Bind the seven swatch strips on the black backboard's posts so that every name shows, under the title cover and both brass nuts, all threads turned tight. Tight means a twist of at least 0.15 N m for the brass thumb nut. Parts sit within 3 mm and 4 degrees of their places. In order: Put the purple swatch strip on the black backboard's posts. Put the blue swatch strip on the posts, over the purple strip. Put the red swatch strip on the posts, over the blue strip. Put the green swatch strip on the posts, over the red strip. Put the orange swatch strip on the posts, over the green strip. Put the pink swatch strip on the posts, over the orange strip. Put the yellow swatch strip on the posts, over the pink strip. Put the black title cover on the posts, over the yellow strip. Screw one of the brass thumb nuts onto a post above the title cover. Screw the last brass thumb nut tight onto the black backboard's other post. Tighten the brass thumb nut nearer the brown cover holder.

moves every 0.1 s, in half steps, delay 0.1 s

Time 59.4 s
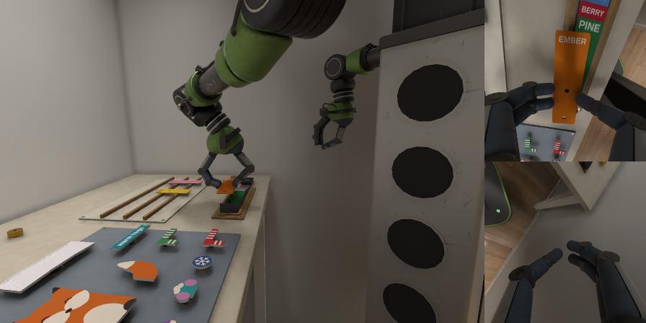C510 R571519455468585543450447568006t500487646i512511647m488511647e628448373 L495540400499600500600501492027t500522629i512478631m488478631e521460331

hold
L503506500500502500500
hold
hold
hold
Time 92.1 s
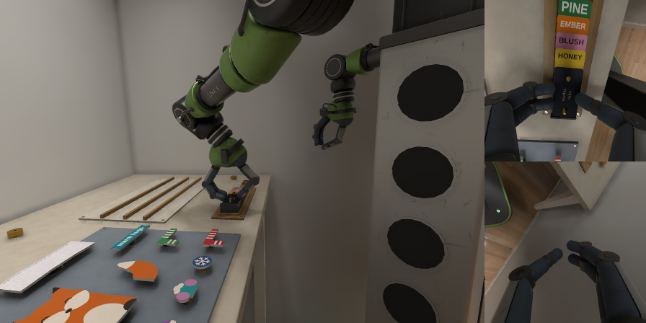C510 R571519455468585543450447568006t500487646i512511647m488511647e627448373 L497547396504600508599497485027t500522629i512478631m488478630e524459330

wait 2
Lt500496498i500504498m500504499
Lt500499500i500501500m500501500
Lt500501500i500499500m500499500
L501500499t500503500i500497500m500497500
Lt500505500i500495500m500496500
Lt500507500i500493500m500493500
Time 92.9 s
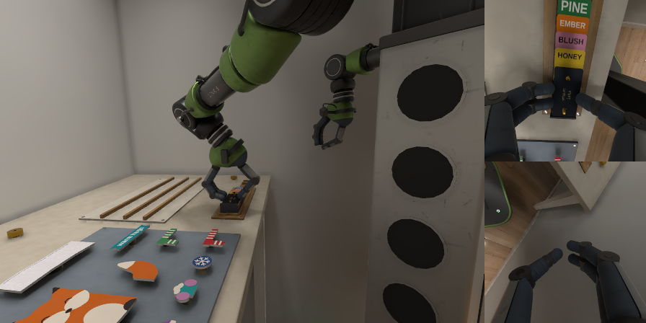C510 R571519455468585543450447568006t500487646i512511647m488511647e628448373 L497547396504600507599497485030t500524629i512477631m488476630e524459330

Lt500506500
hold
hold
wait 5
L500492500
L500472503
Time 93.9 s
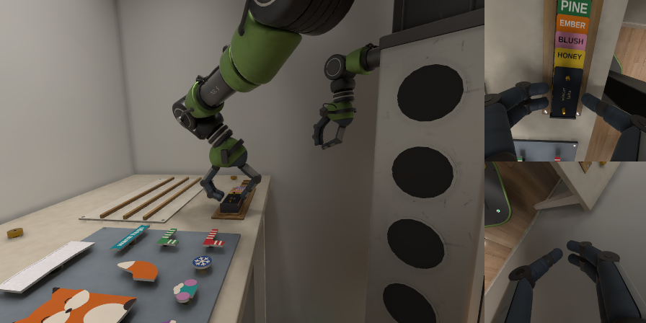C510 R571519455468585543450447568006t500487646i512511647m488511647e628448373 L497547396504600508599497485043t500531630i512471631m488470630e524459330

L501458517500494500500
L499458551500482503500
L498470591499468504500
L497482633495452506500
L498492661495440506500
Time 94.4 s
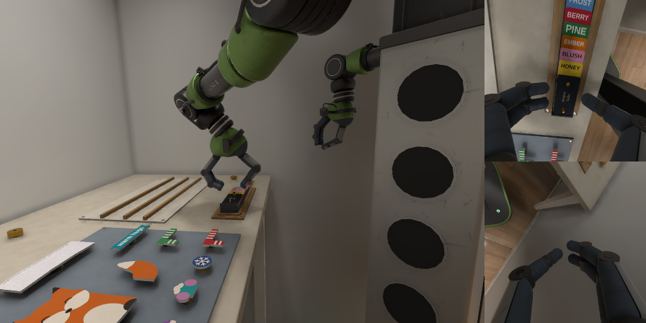C510 R571519455468584543450447568006t500487646i512511647m488511647e628448373 L497540403502600508600498493043t500531630i512471631m488470630e522459330

L497496677493430505500
L497496683493424505500t500498500i500501500m500502501
L499496684493422505500t500497499i500502499m500502500
L499496687493422505500t500498500
L499498687494426503500t500499500
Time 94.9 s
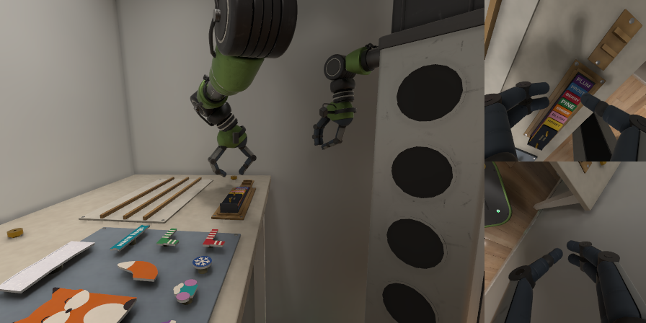C510 R570519455469585543450447568006t500487646i512511647m488511647e628448373 L495540440495600500590504543040t500529629i512472631m488472631e508462356

L499502678496438502500t500496499i500503499m500503499
L496516660497460500500t500499500i500500501m500501500
L497528628t500497499i500502500m500502500
L498534585501492501500t500500501i500500501m500500501
L498532547t500497499i500502499m500502499
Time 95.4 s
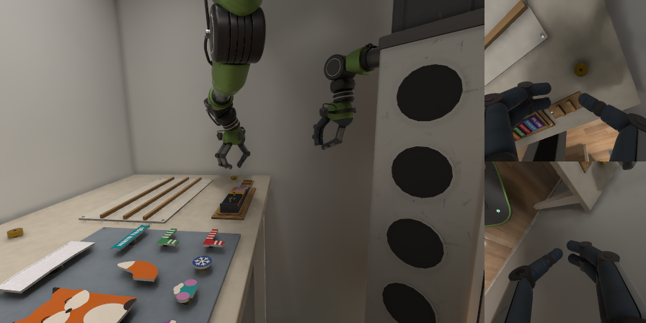C510 R571519455469585543450447568006t500487646i512511647m488511647e628448373 L495542470495600495572507569036t500526629i512473630m488473630e503456381

L499526521t500500501i500501500m500501500
L499516510
L500510503
Lt500501500
L500502500
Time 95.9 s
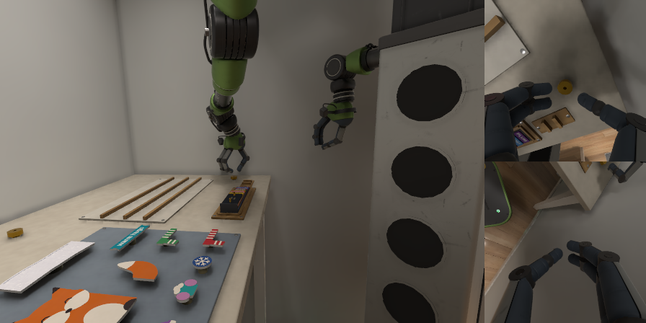C510 R571519455468585543450447568006t500487646i512511647m488511647e628448373 L495547476495600495571507570034t500526630i512474630m488475630e501452391

hold
hold
hold
hold
hold
L500498497
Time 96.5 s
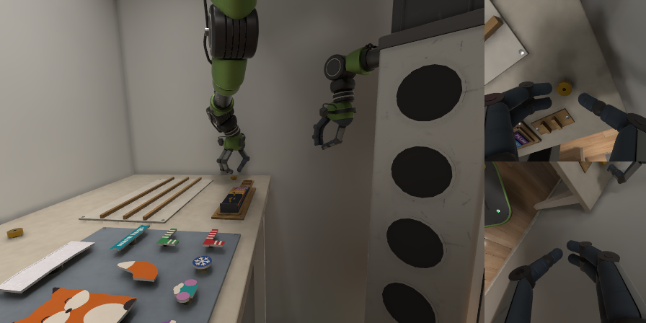C510 R571519455468585543450447568006t500487646i512511647m488511647e628448373 L495547477495600495571507570035t500526629i512474630m488475630e501452391

L498498496
hold
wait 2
L500510497
L500522497499500499500t500496500i500504500m500504500
L501532499t500495500i500505500m500505500
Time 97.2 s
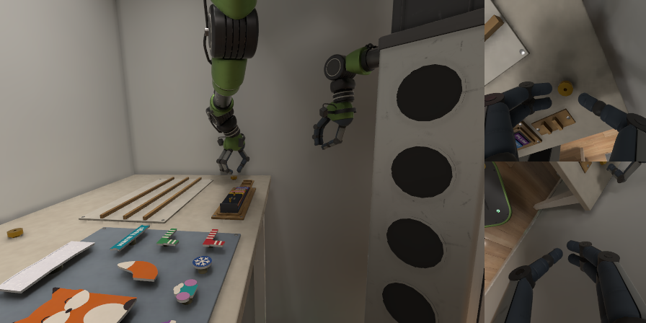C510 R571519455468585543450447568006t500487646i512511647m488511647e628448373 L495548476495600495571507570035t500526629i512475630m488475630e501452391

L501534499t500495500
L500524497t500495500i500505500m500505500
L500514497t500495500i500505500m500505500
Lt500495500i500505500
Lt500495500i500505500m500505500
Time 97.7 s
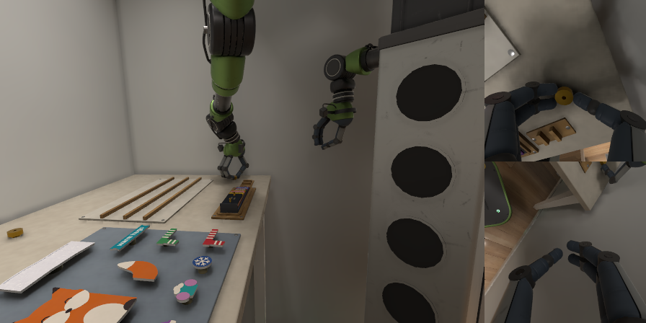C510 R570519455469585543450447568006t500487646i512511647m488511647e628448373 L495553476495600495571507570020t500518629i512482630m488482630e500449396

Lt500499500i500501500m500500501
Lt500498498i500502499m500502499
L500498497t500495497i500504498m500504498
L500492497t500493496i500505497m500505497
L501476499
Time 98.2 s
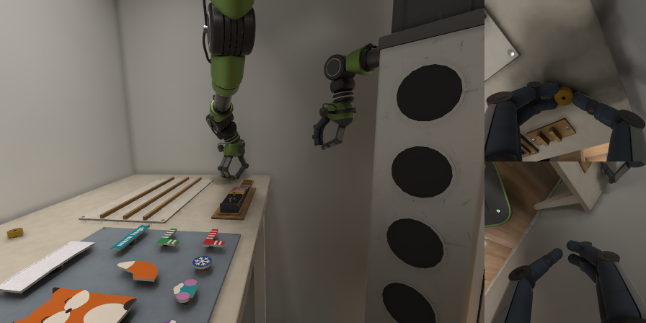C510 R570519455468585543450447568006t500487646i512511647m488511647e628448373 L495553476495600495571507570017t500517629i512483631m488483630e500449397

L501456499i500506498m500505498
L501436499
R498500496499500501500 L500426492
R483504489495498506500 L495430470500496500500
R462508482485496513500 L489444441500492500500
